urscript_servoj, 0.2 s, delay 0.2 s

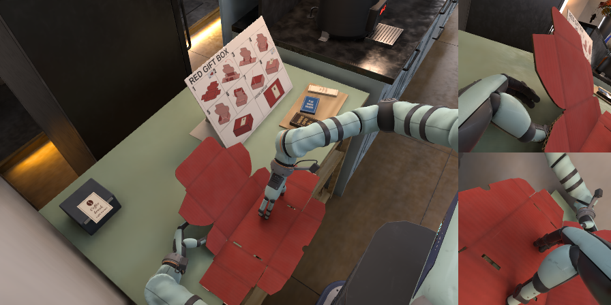R joints 53 39 -53 96 99 -71 -17, 455 -46 14, 0 0 -100, 1 100 0, 80, tips 13 -7 104, 18 86 105, 4 85 105. L joints 40 17 5 54 116 -87 15, 571 136 29, -31 -90 -30, -95 32 1, 40, tips 12 -12 105, 17 -66 105, 4 -65 106. Torso joints 220. Base. Camera 229 370 853, 42 -46 -78, -80 -60 -7
servoj([0.9277, 0.6866, -0.9275, 1.6767, 1.7274, -1.2411, -0.2974]) # right
rq_move(3) # right
set_thumb([0.013, -0.007, 0.104]) # right
set_index([0.018, 0.086, 0.105]) # right
set_middle([0.004, 0.085, 0.105]) # right
servoj([0.6926, 0.3037, 0.0949, 0.9398, 2.0284, -1.5212, 0.2539]) # left
rq_move(127) # left
set_thumb([0.012, -0.012, 0.105]) # left
set_index([0.017, -0.066, 0.105]) # left
set_middle([0.004, -0.065, 0.106]) # left
set_torso([0.220])
set_base([0.000, 0.000, 0.0000])

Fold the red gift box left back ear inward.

servoj([0.9182, 0.6727, -0.9339, 1.6483, 1.7160, -1.2339, -0.3162]) # right
set_index([0.018, 0.086, 0.106]) # right
set_middle([0.003, 0.086, 0.105]) # right
servoj([0.7016, 0.3037, 0.0962, 0.9216, 2.0298, -1.5228, 0.2468]) # left
rq_move(128) # left
set_thumb([0.013, -0.013, 0.105]) # left
set_middle([0.004, -0.065, 0.105]) # left
set_base([0.000, 0.000, 0.0001])
